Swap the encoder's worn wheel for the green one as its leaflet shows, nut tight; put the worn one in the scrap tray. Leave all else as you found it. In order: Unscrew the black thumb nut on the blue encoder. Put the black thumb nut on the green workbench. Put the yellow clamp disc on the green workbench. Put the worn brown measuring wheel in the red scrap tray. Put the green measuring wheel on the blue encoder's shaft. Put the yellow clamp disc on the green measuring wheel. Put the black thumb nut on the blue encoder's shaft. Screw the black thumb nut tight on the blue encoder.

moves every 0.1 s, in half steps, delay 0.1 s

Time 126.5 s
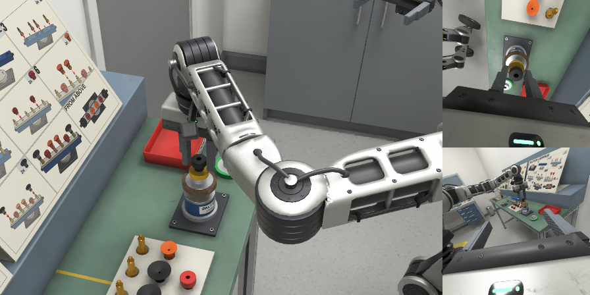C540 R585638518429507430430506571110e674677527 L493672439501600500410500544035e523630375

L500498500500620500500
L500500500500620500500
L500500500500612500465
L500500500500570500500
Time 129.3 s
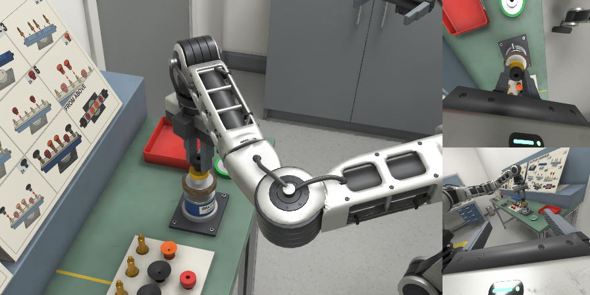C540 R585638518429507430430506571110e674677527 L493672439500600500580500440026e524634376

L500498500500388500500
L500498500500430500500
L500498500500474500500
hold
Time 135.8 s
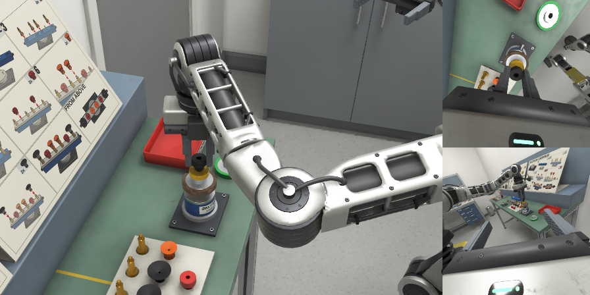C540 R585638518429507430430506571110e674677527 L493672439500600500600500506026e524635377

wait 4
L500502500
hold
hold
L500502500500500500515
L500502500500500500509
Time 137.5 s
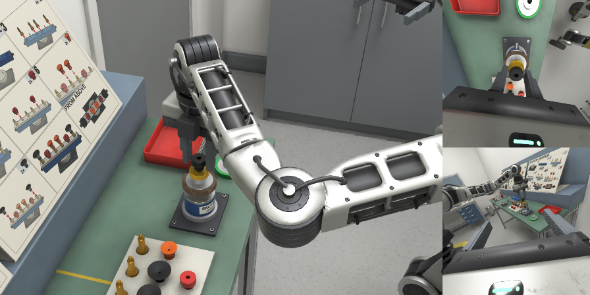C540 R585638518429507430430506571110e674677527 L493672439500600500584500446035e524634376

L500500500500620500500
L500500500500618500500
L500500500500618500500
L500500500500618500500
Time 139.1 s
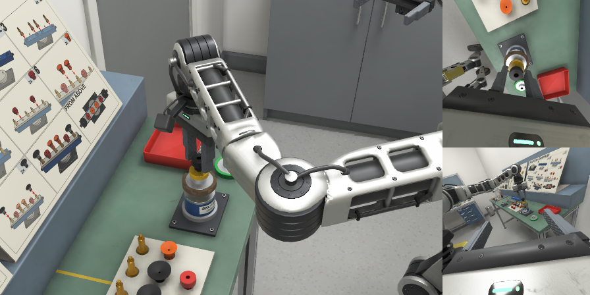C540 R585638518429507430430506571110e674677527 L493672439500600500444500583035e523629375

L500500500500618500500e498488500
L500500500500618500500
L500500498500618500500
L500500500500618500500
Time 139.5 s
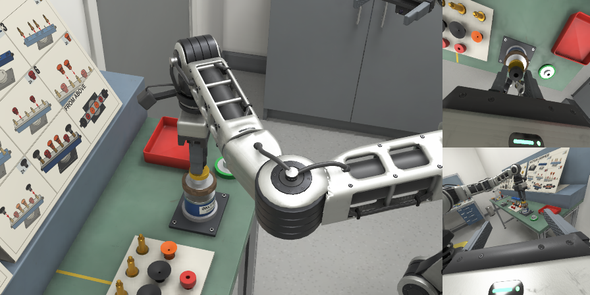C540 R585638518429507430430506571110e674677527 L493672439500600500528500596035e523627374

L500500500500592500465
L500500500500546500500
L500500500
hold
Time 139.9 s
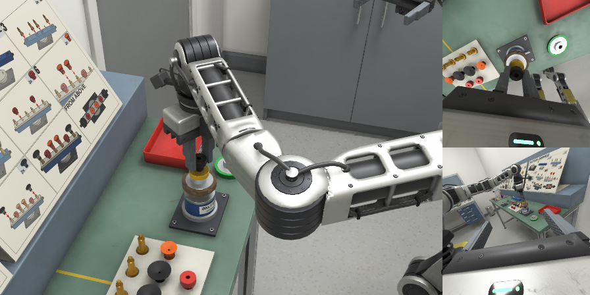C540 R585638518429507430430506571110e674677527 L493672439500600500580500560026e523627374

hold
hold
L500496500500450500500
L500492500500402500500
L500492500500384500500e500496500
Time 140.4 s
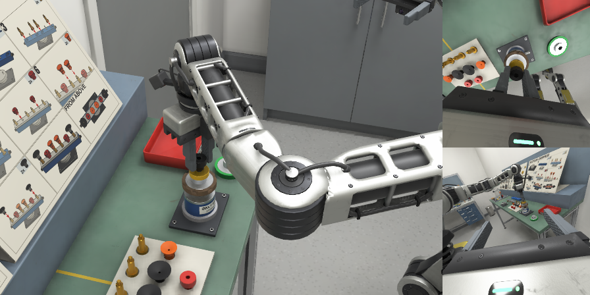C540 R585638518429507430430506571110e674677527 L493672439500600500571500570026e523628374

L500492500500382500500
L500492500500380500500
L500492500500380500500
L500492500500382500500
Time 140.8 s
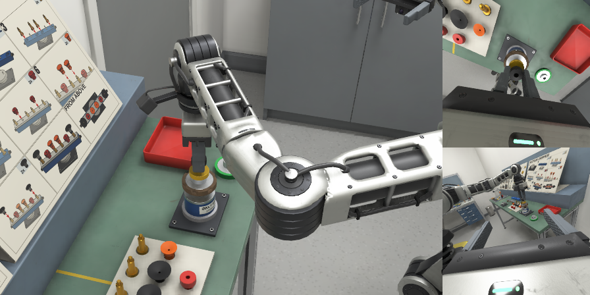C540 R585638518429507430430506571110e674677527 L493672439500600500491500600026e523628375

L500492500500382500500
L500492500500380500500e500496498
L500492500500380500500
L500492500500382500500
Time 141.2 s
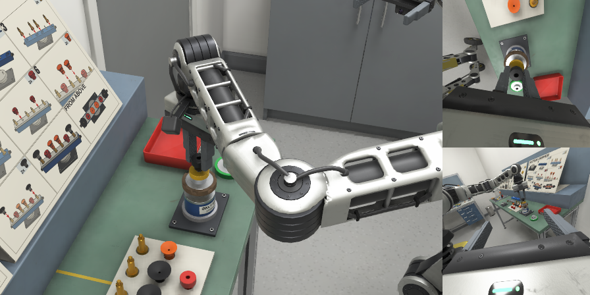C540 R585638518429507430430506571110e674677527 L493672439500600500417500556026e523629375

L500492500500382500500
L500492500500382500500
L500492500500382500500
L500492500500380500500e500498500
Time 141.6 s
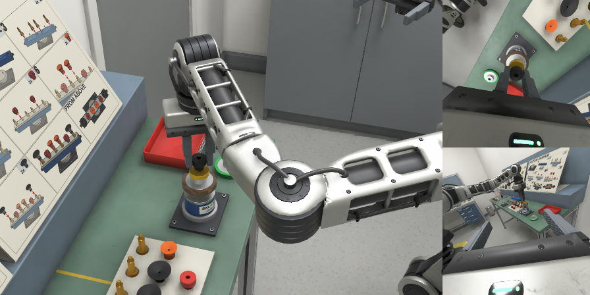C540 R585638518429507430430506571110e674677527 L493672439500600500404500472026e523630375

L500492500500380500500e500496498
L500492500500382500500
L500492500500382500500
L500492500500382500500
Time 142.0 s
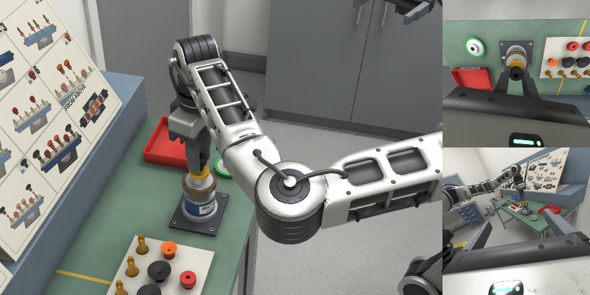C540 R585638518429507430430506571110e674677527 L493672439500600500461500408026e523631375

L500492500500382500500
L500492500500380500500e500500500
L500492500500380500500e500500500
L500492500500382500500e500500502
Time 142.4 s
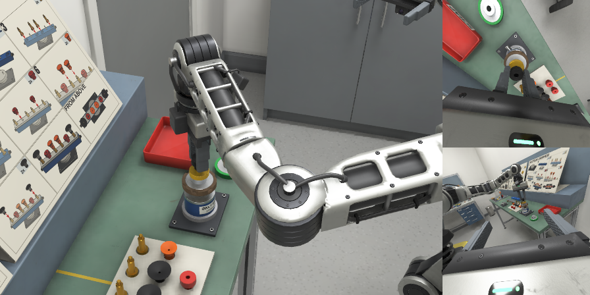C540 R585638518429507430430506571110e674677527 L493672439500600500547500412026e523633376

L500492500500382500500
L500492500500382500500
L502500500498390500500
L502504500498430500500
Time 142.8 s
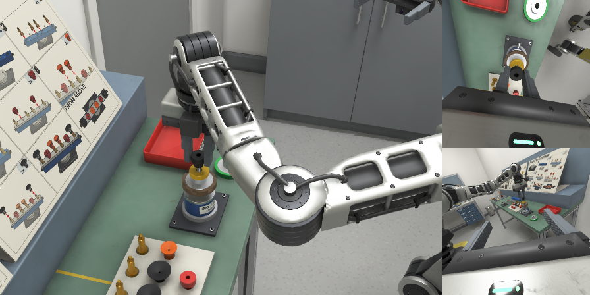C540 R585638518429507430430506571110e674677527 L493670439500600500598500480026e523633376

L502502500500474500500
hold
hold
L500490500500540500500
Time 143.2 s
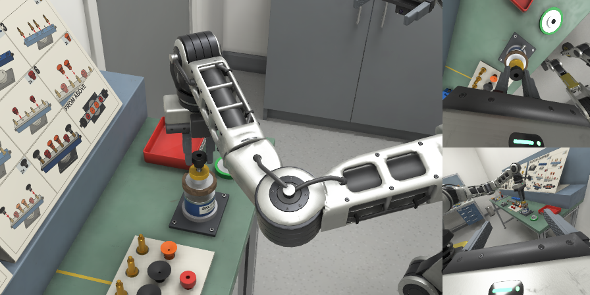C540 R585638518429507430430506571110e674677527 L493670439500600500599500512026e524634377

L500478500500582500500
L498472500500602500500e495468497
L494476499500608500500e495464495
L488482499500610500500e496472501
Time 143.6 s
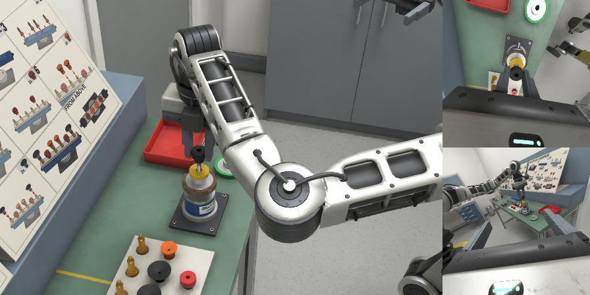C540 R585638518429507430430506571110e674677527 L493667439500600500593500463026e523631376

L485492501498610500500
L481500502500612500500
L475504502500612500500
L473510502500612500500
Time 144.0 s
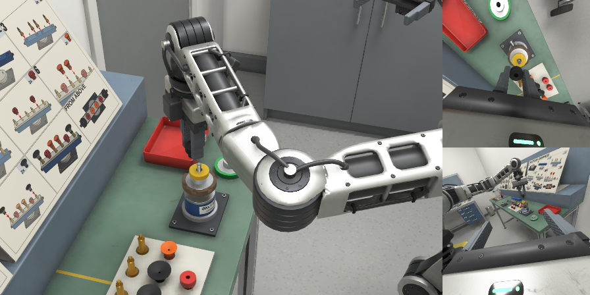C540 R585638518429507430430506571110e674677527 L490665439500600500536500407026e522627377

L470514503500612502500
L470516503500612502500
L470514503500612500500e499492512
L470516503500612500500e496488518
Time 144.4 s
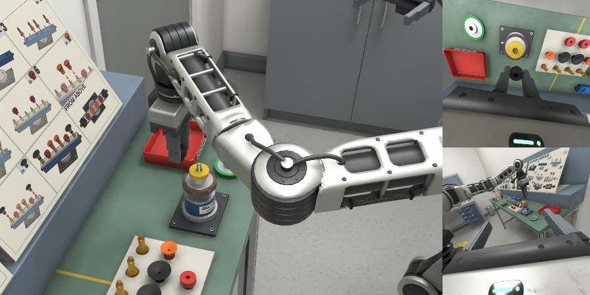C540 R585638518429507430430506571110e674677527 L483667440500600500455500411026e522627380

L469516501500612502500
L471518501500612502500
L475518502500612500500
L477520503500612500500
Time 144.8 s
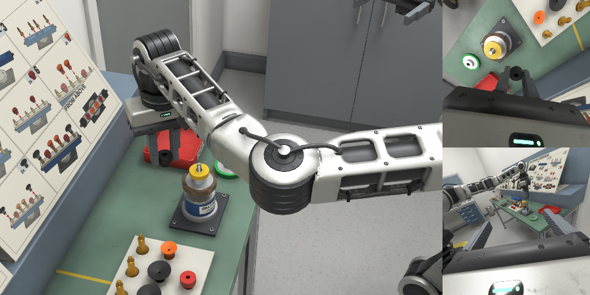C540 R585638518429507430430506571110e674677527 L477671440500600500404500473026e521626384

L479522501500612500500
L484522500500612502500
L485522501500612502500
L487524501500612500500e500496510
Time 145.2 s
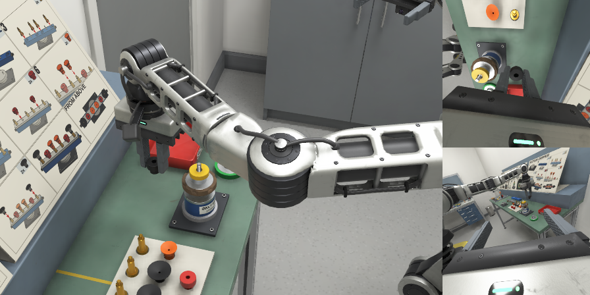C540 R585638518429507430430506571110e674677527 L473676441500600500416500554026e521627388

L487524501500612500500e500498510
L489524502502612500500e500508510
L494526501500608500500e502514507
L498530500500592502500
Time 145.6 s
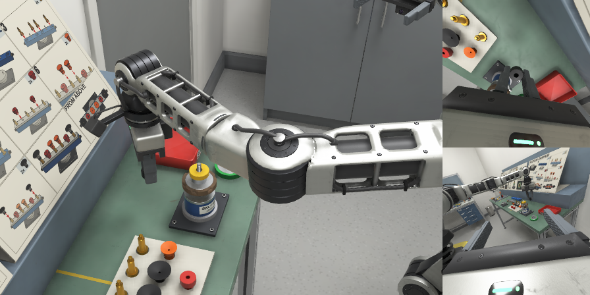C540 R585638518429507430430506571110e674677527 L470681441501600500483500599026e521628390

L500534500500572502500
L500550500500542500500
L498562500
L500556500500502500500
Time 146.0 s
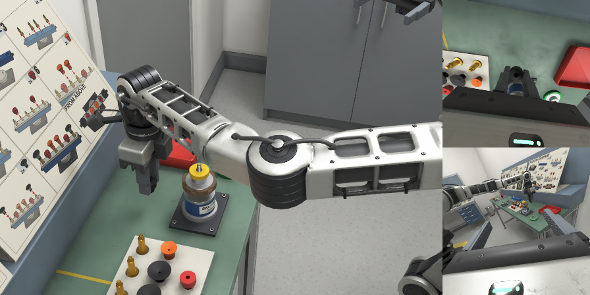C540 R585638518429507430430506571110e674677527 L470689441500600500536500593026e522632391

L500540500
L500526500
L500518500
L500510500
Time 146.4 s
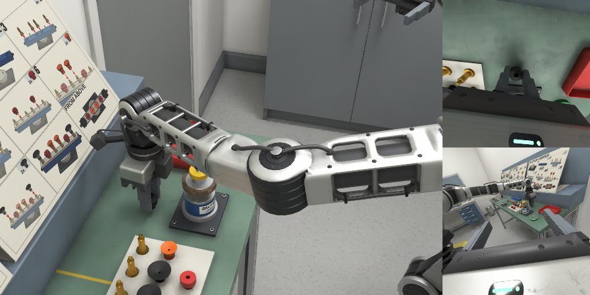C540 R585638518429507430430506571110e674677527 L470699441500600500537500593026e523636392

L500506500
hold
hold
hold
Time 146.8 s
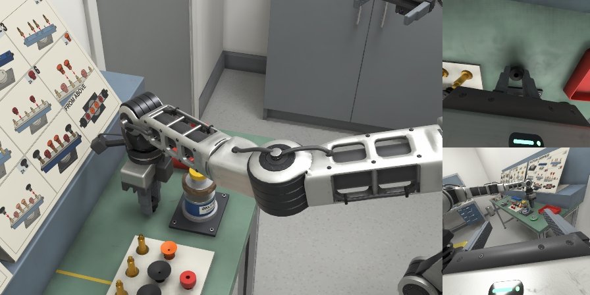C540 R585638518429507430430506571110e674677527 L470700441500600500536500593026e523637393

L500500500500500500516
hold
hold
hold
L500490500
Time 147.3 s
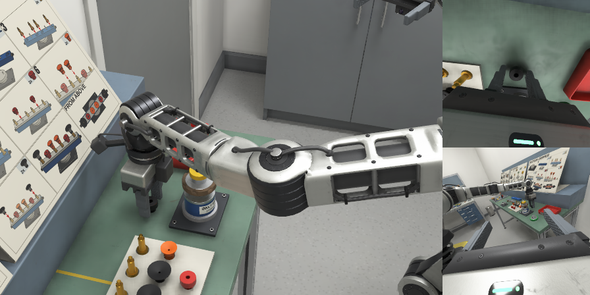C540 R585638518429507430430506571110e674677527 L470700441500600500536500593042e523637393

L500474500
L500450500503502505500
L502428500505502514500
L510420500507502520516e499468436
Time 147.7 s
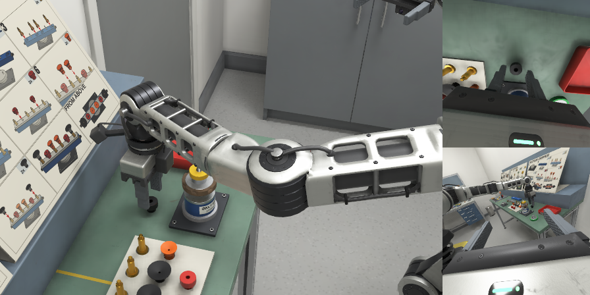C540 R585638518429507430430506571110e674677527 L470693441497600501537500593042e522634390

L522428501510502525500
L537442499514504528500
L550452496513504530500
L561458496513504530500
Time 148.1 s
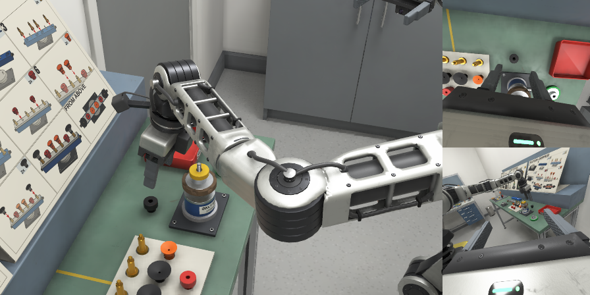C540 R585638518429507430430506571110e674677527 L475678440477597510539500592058e523629375

L564458499515504530500
L558468499513504530500
L548486499512504526500
L531506499510504519500
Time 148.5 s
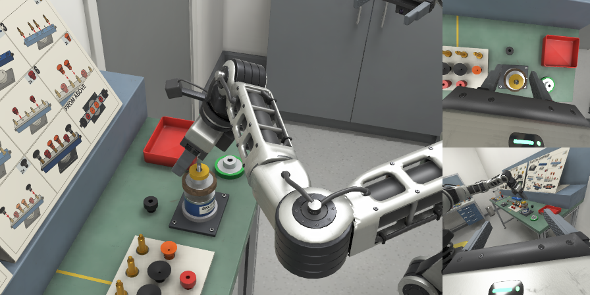C540 R585638518429507430430506571110e674677527 L488670440456587520541500591058e528628360

L515520499505502512500
L504526501
L501520502
L500512500500502500500
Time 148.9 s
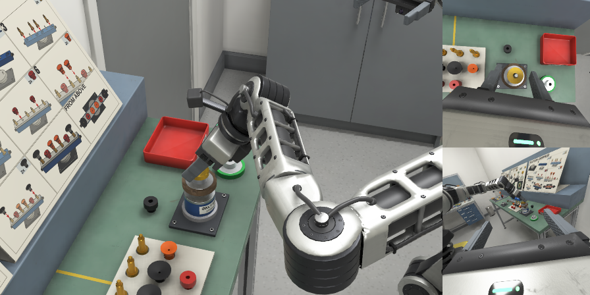C540 R585638518429507430430506571110e674677527 L491674440450583523542500591058e530629356

L500508500
L500506500
hold
hold
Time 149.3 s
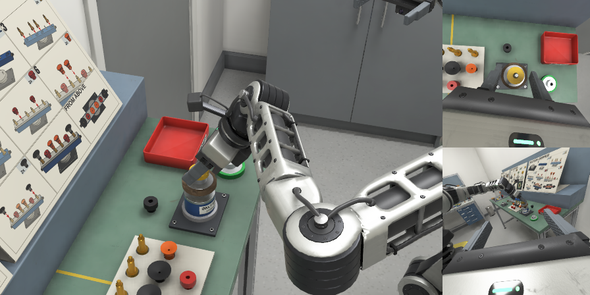C540 R585638518429507430430506571110e674677527 L491676440450583524543500590058e530629355

L500500500500500500460
L500500500500500500460
L500500500500500500460
L500500500500500500490
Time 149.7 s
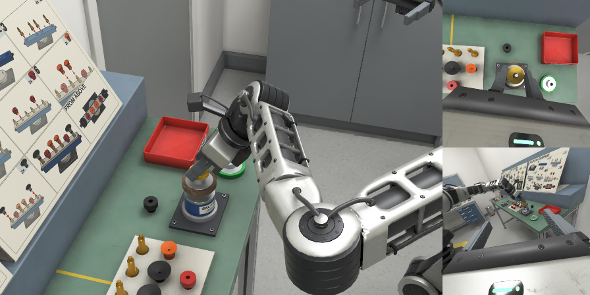C540 R585638518429507430430506571110e674677527 L491676440450583524543500590035e530630355

L500500500500500500490
L500500500500500500490
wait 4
L500484500
L500466500
L500448500500498500500
L500442498500496500500
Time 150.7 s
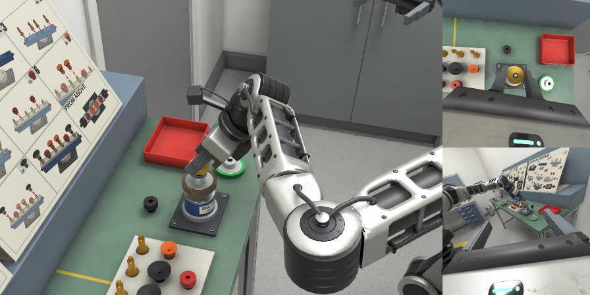C540 R585638518429507430430506571110e674677527 L491671440450583524543500590035e530629355

L507454489500492500500
L514474477500488500500
L521508462500486500500
L531540450500484500500
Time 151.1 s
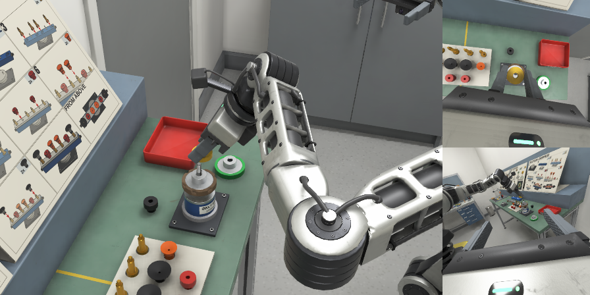C540 R585638518429507430430506571110e674677527 L493663437448583521537500593035e530626355

L537560441500482500500
L538570437500480500500
L533582446500482500500
L524590460498482500500
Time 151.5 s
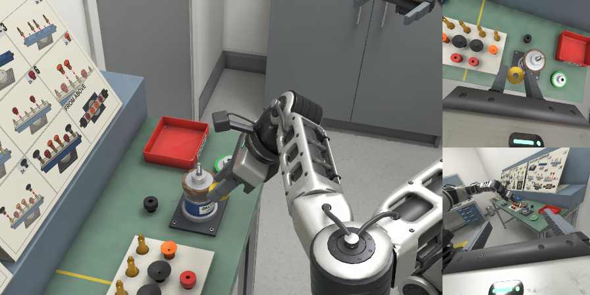C540 R585638518429507430430506571110e674677527 L501676424445583513523500597035e536627346

L514588477498486500500
L507582489500490500500
L503562497500494500500
L500542500e493508511
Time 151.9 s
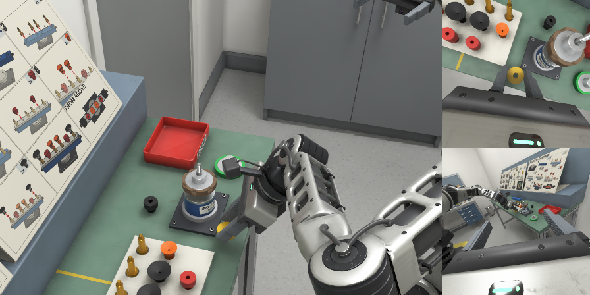C540 R585638518429507430430506571110e674677527 L504695419445583508514500599035e538631345

L500526500500498500500
L500516500
L500510500
L500506500
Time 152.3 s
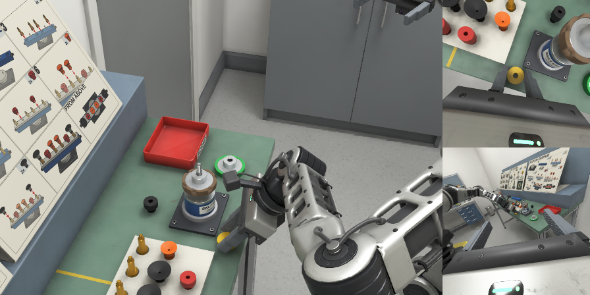C540 R585638518429507430430506571110e674677527 L504700419444583507513500599035e537633347

hold
hold
hold
L500500500500500500519
hold
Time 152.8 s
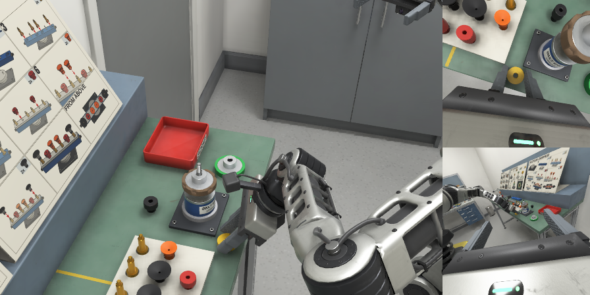C540 R585638518429507430430506571110e674677527 L504701419445583507513500599035e537633347

hold
hold
L500490500
L500474500
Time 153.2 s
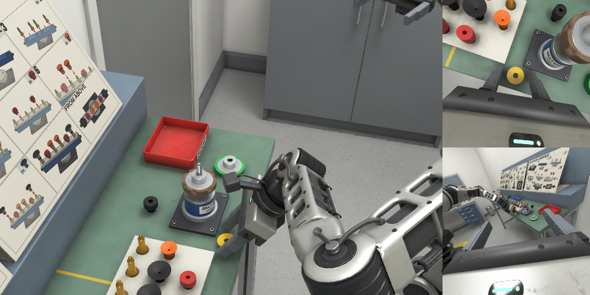C540 R585638518429507430430506571110e674677527 L504701419445583507513500599054e537633347

L500452502502504500500
L500428502501508502500
L496412509500512502496
L487406521500514502500
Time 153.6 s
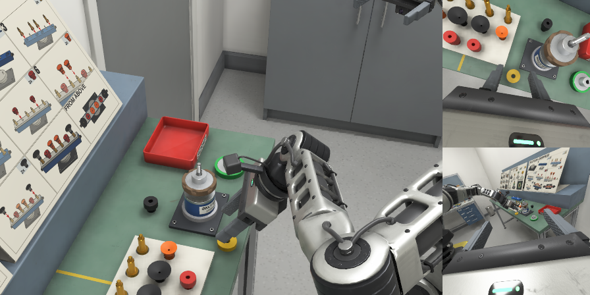C540 R585638518429507430430506571110e674677527 L504688420444582510517500599054e538629344

L477414538501516502500
L466430558501520504500
L459450568501522504500
L457470568501522504500
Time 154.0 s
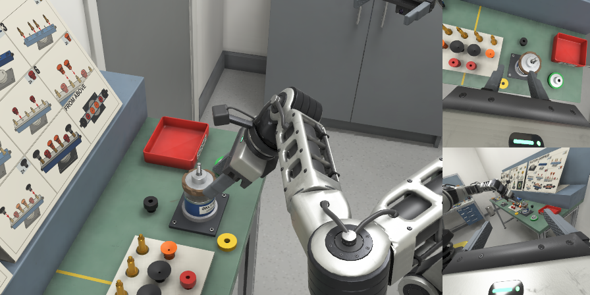C540 R585638518429507430430506571110e674677527 L498671429444581518530500595050e536626347

L467496554501518502500
L479526534501512502500
L490542516501508502500
L497538505
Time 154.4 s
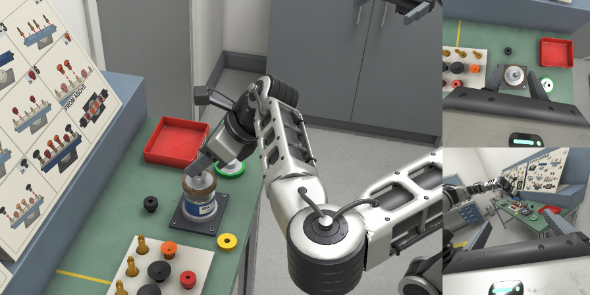C540 R585638518429507430430506571110e674677527 L491672440445580525541500591050e531629354

L500528502
L500520500500502500500
L500514500
L500508498
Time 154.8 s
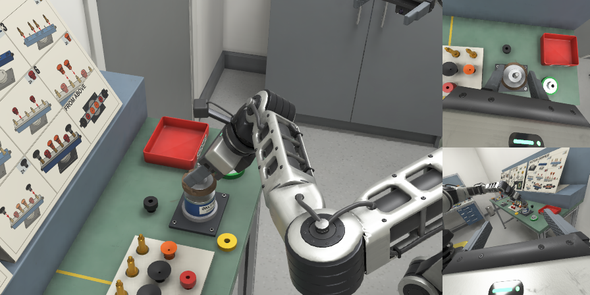C540 R585638518429507430430506571110e674677527 L491678440445580526543500590050e531631354

hold
L500502500
L500500500500500500460
L500500500500500500460
L500500500500500500460
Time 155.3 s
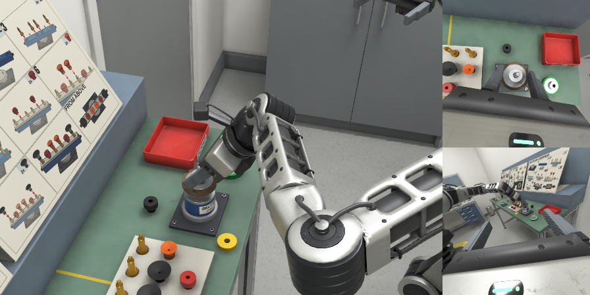C540 R585638518429507430430506571110e674677527 L491679440445580526543500590048e531631354

L500500500500500500490
L500500500500500500490
L500500500500500500490
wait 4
L500484500
L500466500
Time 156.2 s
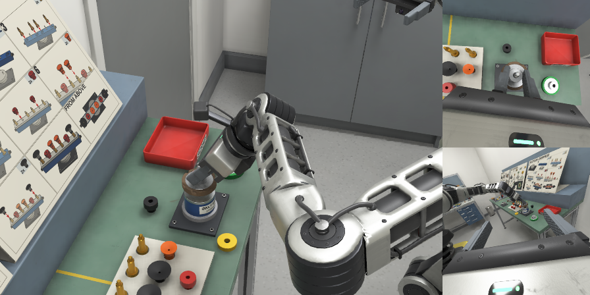C540 R585638518429507430430506571110e674677527 L491679440445580526543500590027e531631354

L500450500
L500442500
L500438500e496474501
L499440504
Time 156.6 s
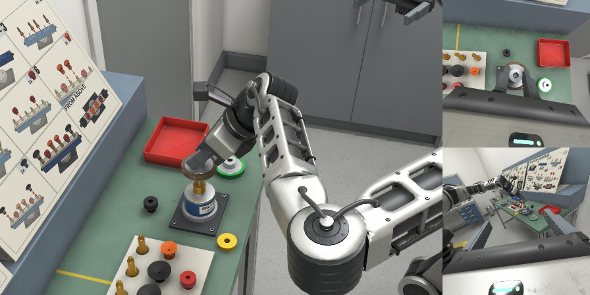C540 R585638518429507430430506571110e674677527 L491668440445580526543500590027e531628354

L496448516500504500500
L491466531500508500500
L483496554500510500500
L478524575500510500500
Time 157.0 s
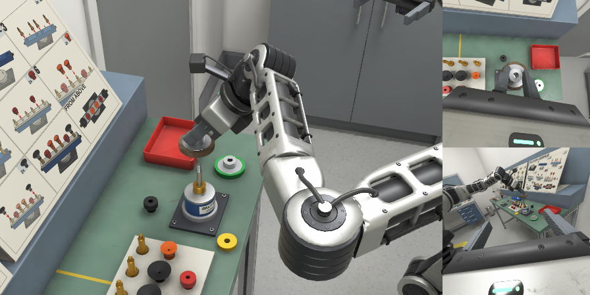C540 R585638518429507430430506571110e674677527 L490659444446580528546500589027e529625357

L475542587500510500500
L475546589501512502500
L474546590501512502500
L474548590502512500500
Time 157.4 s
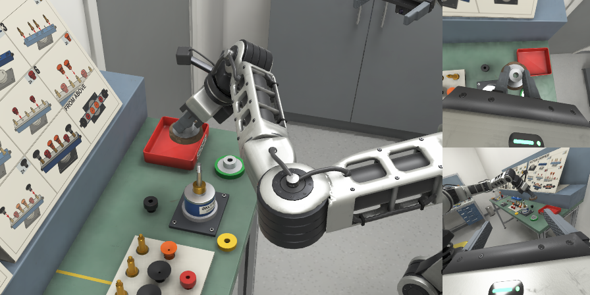C540 R585638518429507430430506571110e674677527 L484667463449580532554500584027e524629372

L474548592500512500500
L475546589500512500500
L480544573501510502500
L485542552501508502500
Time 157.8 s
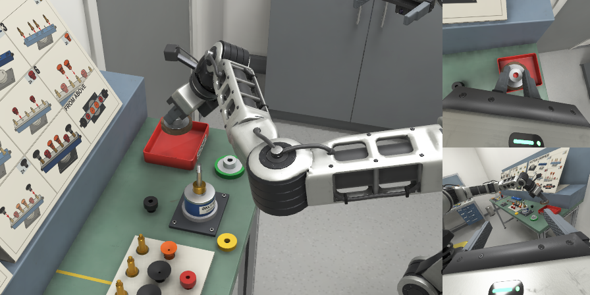C540 R585638518429507430430506571110e674677527 L479677482452580536561500579027e522634390

L491534531
L497526514502502500500
L499518504
L500512500500502500500
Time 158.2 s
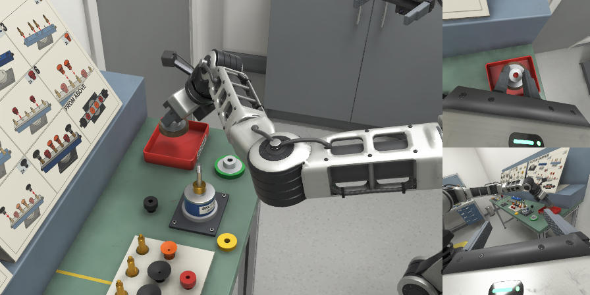C540 R585638518429507430430506571110e674677527 L477684488453579539563500578027e523637398

hold
hold
hold
L505510497
L509522496
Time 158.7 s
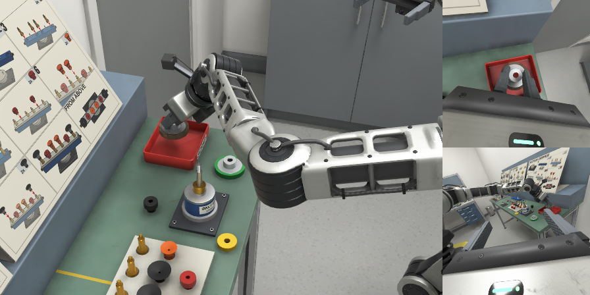C540 R585638518429507430430506571110e674677527 L477685488453579539564500577027e523638398

L507534496
L502538499
L500532500
L500522500
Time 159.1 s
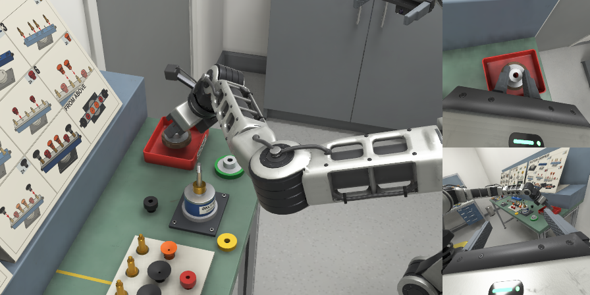C540 R585638518429507430430506571110e674677527 L478692487453579539564500577027e524641397

L500514500
L502510500
L500506500
L500504500
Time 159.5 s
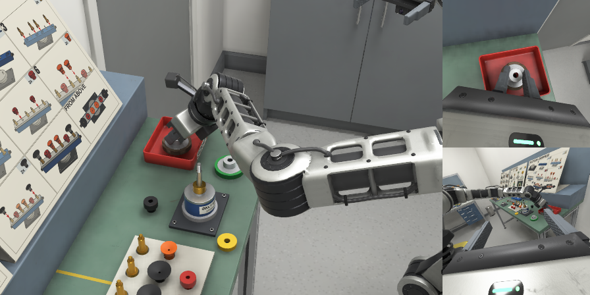C540 R585638518429507430430506571110e674677527 L478696488453579539564500577027e525643398

hold
hold
hold
L500500498500500500519
hold
